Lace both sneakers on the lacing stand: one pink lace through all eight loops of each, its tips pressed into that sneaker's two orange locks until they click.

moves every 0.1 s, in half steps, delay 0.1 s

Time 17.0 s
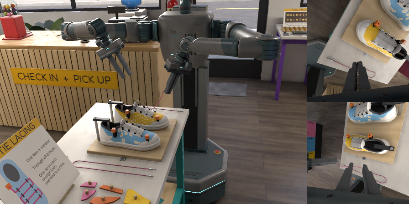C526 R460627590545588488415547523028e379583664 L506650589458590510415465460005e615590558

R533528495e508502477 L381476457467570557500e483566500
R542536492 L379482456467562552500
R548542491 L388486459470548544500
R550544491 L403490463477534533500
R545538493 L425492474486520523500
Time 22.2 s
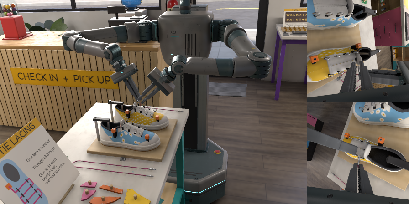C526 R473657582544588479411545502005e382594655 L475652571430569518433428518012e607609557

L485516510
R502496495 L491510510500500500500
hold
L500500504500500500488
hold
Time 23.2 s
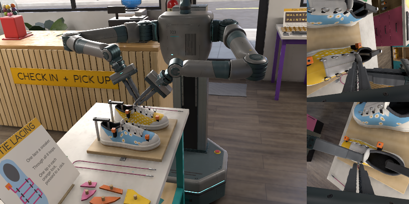C526 R473656579544587479411545502015e383593653 L472655572431570518433428518005e604611557

R503498501
R501496502 L502498499
R497484508 L502496488
R491472515 L502494478
R488462518 L510488477504496499500
R485460517 L520486481507488495500
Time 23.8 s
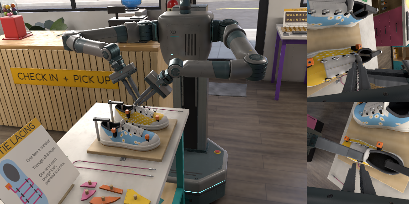C526 R472654580544587479411545502012e382593654 L472655571431570519433428518005e604611557

R483456511 L536490483518472486500
R477450503503502501500 L553498483530454477500
R476454484506506500500 L567512484543434468500
R473462466510508498500 L572524482551420460500e521462498
R476474445514510497500 L576530480556412456500e516458498
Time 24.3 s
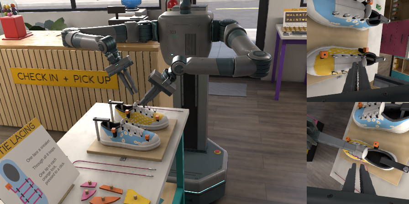C526 R468646581543588479411545503012e381590658 L479655567435574514424435491005e608607557

R477480432517512495500 L577534482557410455500
R477484427517514495500 L577534482557410455500
R480486428517514495500e528488441 L575534483556412456500
R484488438514512497500e528490446 L565528485547422462500
R487490451510510498500 L552524490537438470500
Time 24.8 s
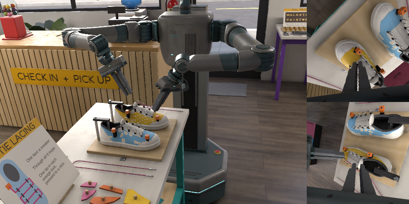C526 R463642568545588486413547516012e385588649 L493661563452587511437475427005e611600557

R492492469 L533524495524460480500
R497494486503504501500 L515526500
L503522503
L501516502
hold
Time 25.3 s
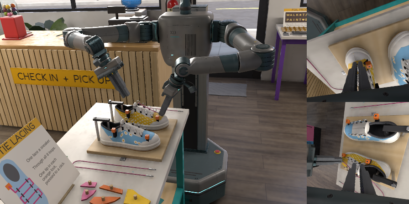C526 R461641562545588488414547522012e387587644 L500667561462591515458497409005e610600557

L501502502500500500510
L501498502500500500507
L501498502
hold
L501498502
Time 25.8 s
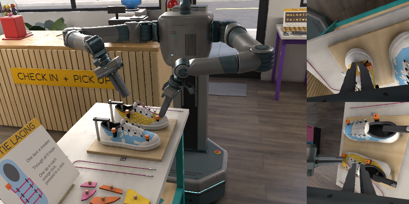C526 R461641562545589488414546522012e387586644 L500668561462591515458497409012e610601557

L490496506495500493500
L477494513493500488500
L470492516493500488500
L468492517
L477494513
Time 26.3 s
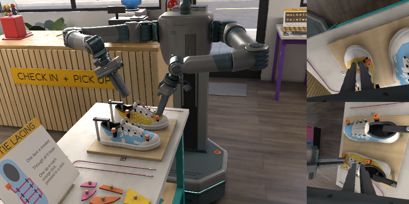C526 R461641562545589488414546522012e387586644 L496667563467594512458497409012e604598556

L487496510
hold
L499496503
hold
hold
R504502499 L503498501500500500488
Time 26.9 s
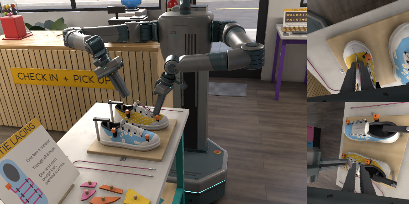C526 R461641562545589488414546522012e387586644 L493667564468594511458497409012e600597556

R506504498502502499500 L503496501
R505506496 L504486500
R506506498 L505476502498502501500
R506506498500502500500 L500472504497514508500
R507508497502504499500 L490474508492530518500
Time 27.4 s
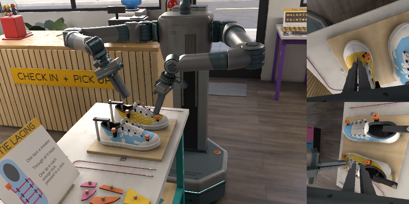C526 R461642561545588488415547523012e388587643 L493665564468594511458497409005e600596556

R509510494 L478474511489552532500
R510514494502504499500 L469474515487570542500e529542503
R510514494502504499500 L464470517483584550500
R509514496 L462468518480590553500
R509512496502504499500 L459466521479592556500
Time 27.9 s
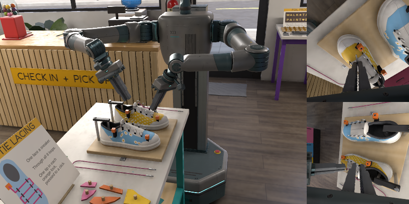C526 R462644560545588488415547526012e389588641 L489660566454587519431479431005e605601556

R510514498 L459466521479592556500
R510514498 L459466521479592556500
R511514500500502500500 L459468521481590555500
R509512501 L461474520483582550500
R510512503500502500500 L463484519484568541500
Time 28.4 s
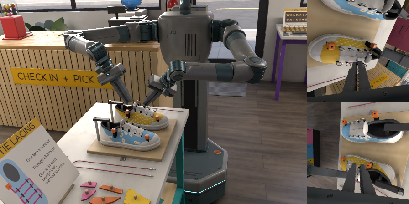C526 R464648559545588488416547528012e389589640 L480654570444571542419443487005e601615558

R510510503 L467494515488548529500
R510508504 L472504511492528518500
R510506503 L478508498
R508506503 L482510488
R508504503 L484508476493494503500
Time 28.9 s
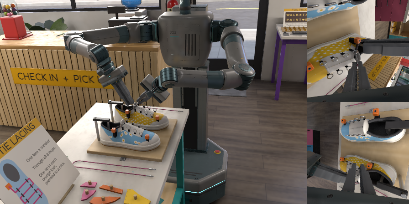C526 R465650559545588488416547528012e389591640 L473653572447563556432428517005e590622560

R508506503 L486508476486486503500
R512516504 L489506478478478505500
R519526503 L493502483474474506500
R520528503 L499498492481480506500
R517522504 L501498497489488504500
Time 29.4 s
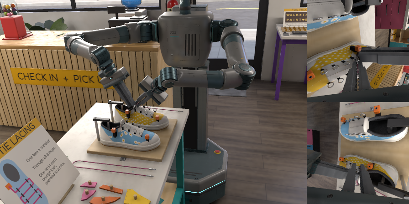C526 R467653559545588488416547529012e390592639 L470655567440567544432428518005e592621559

R510514504
R506506504502500499488
hold
hold
hold
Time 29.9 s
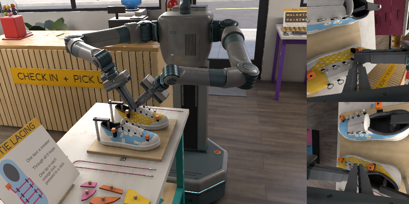C526 R468656560546588489416547529005e390594638 L470655567437568538433428517005e595621559

L501496502500500500510
L501496502500500500507
hold
hold
R503498501 L503494501
R500498494 L507482501
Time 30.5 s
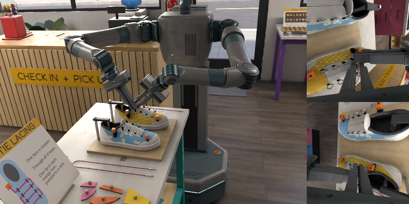C526 R469656560546588489417547529005e390594638 L470655567437568538432428517012e595620559

R498498484500502500500 L512468504
R493492473498504501500 L518458501499500503503
R491480463496510501500e511488485 L521452498499500503500e519472494
R492450458496524500500e507472491 L523450493497496503500
R488420455495542498500e501456502 L523444487493490503500
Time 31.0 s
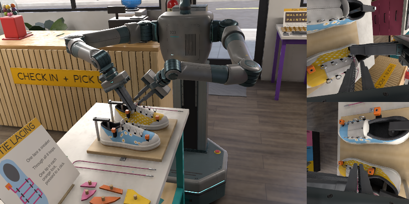C526 R467655555546588487417547531005e391593636 L472649567437568537433428518015e597617558

R486400460496558495500e493448516 L515442479483480505500
R485392467499570492500e494444517 L506444472473470509500
R481418484515576483500e491460521 L497450465466462512500
R477452501532580472500e492474518 L488456460463458515500
R471494520551582460500e490502517 L479462459463460515500
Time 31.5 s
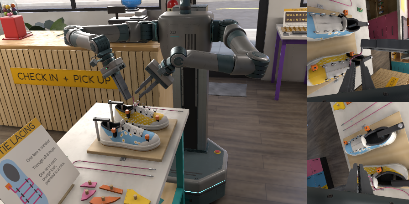C526 R464637548541586470441550563005e390583639 L474638561429569515433428517015e604608557

R469522534564584450500e484522524 L472470462467464513500
R466540544573584445500 L463484467474472510500
R465546547575582444500 L456498470483482507500
R472540542564570450500 L452510472491490504500
R477532533551556460500 L453516474
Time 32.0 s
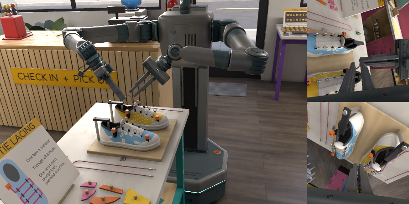C526 R457642555556581481504520598005e386587646 L467635553424564487435426517015e603604557

R487518520533536474500 L459518478
R496508510 L468516485
L479510491
hold
hold
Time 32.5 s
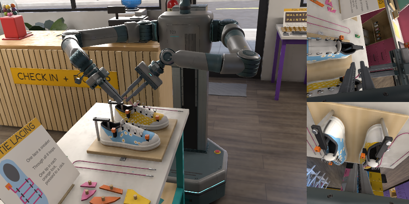C526 R455646558564575484525500597005e384591650 L459638549424563485435426517015e595606557

hold
hold
L495508515
L489520526499500503500
L488522535
L495516535
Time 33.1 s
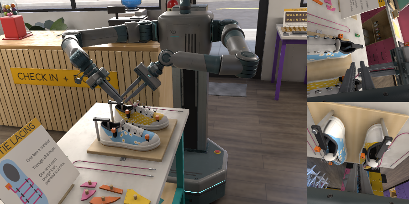C526 R454646558564575484525500597005e384591650 L457640551424563485435426517015e594607557

L499506530
L503504523
hold
L503500507500500500485
L501498504
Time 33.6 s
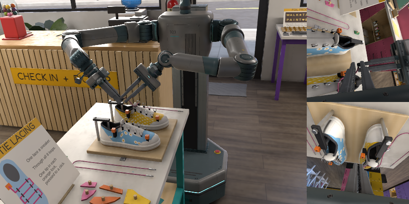C526 R455646558564575484525500597005e384591650 L457642556423562485436425517013e592610557

hold
hold
R503498501501502502510
R503498501501502502507
hold
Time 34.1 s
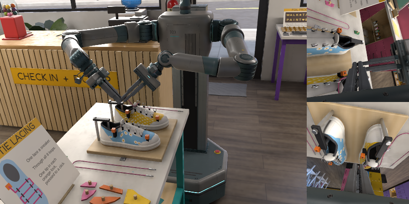C526 R454646558564575484525500597013e384591650 L457642556423562485436425517005e592610557

R503498503500500500500
R501496504
R490488506
R477480513
R467470531
R463466552 L503498503499500498500
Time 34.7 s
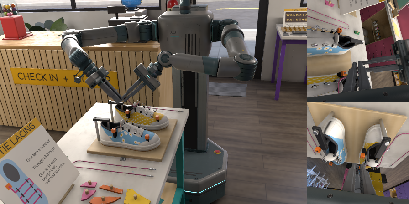C526 R453645559564575484526500597012e383591651 L457642556423563485436425517005e592610557

R466466581e473488573 L504502505497500488500
R472470602e471488589 L505506507494500474500
R481474607 L506512509489500457500
R487480596 L508518510486500443500
R493486563 L509522511482500434500
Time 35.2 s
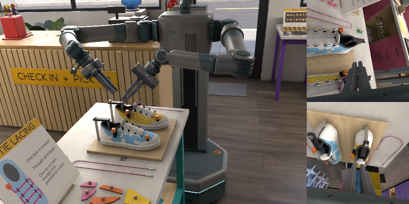C526 R446639574563575483526500597012e378589667 L457643557431570483428433519005e587604557

L511522511481500430500
L513522510480498428500
R503498503 L513520510482498429500
L513516510484498440500
L510510509487500451500
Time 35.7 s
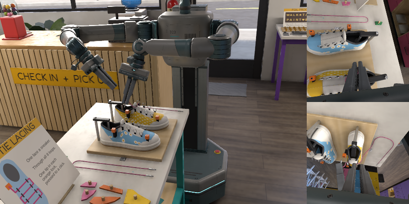C526 R445638582564575483526500597012e376589674 L458649558470591473406476525005e563586562

L507506508490500470500
hold
L505500502498500494500
hold
hold
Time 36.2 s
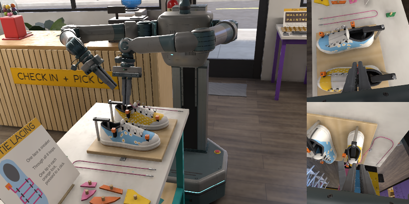C526 R445638582564575484526499597012e376589674 L459650559491594467403499525005e550581568

hold
L501498502500500500500
L501500502
L501502502
L501506502
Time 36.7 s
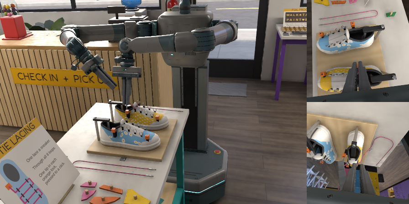C526 R445638582564575484526499597012e376589674 L459651559491594467403500525005e549581568

L501510502
L503512501
L503512503
L503512503
L501514504502500499500
